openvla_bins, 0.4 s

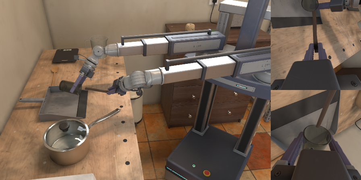R -320 1 1172, -53 85 3, -3 2 -100, 62. L -129 5 1128, -58 21 79, 21 -90 39, 11. Camera 757, 0 -82 -58

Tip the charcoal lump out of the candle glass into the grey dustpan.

130 128 129 130 127 127 168 126 129 126 129 127 126 1
